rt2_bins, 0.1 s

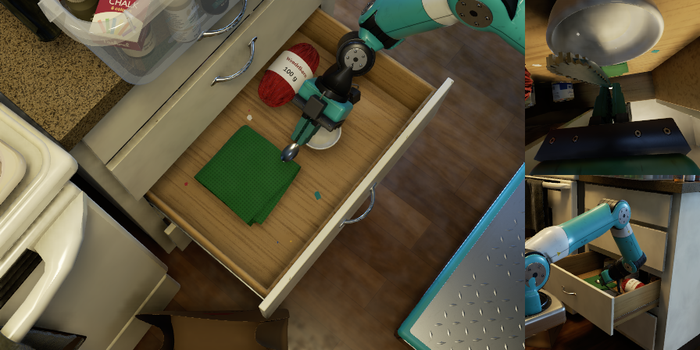R 714 148 76, 2 76 -65, -100 2 0, 5. Camera 457 502 1171, 23 -21 -95, -76 -65 -4

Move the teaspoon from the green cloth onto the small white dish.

0 127 123 125 128 128 128 255
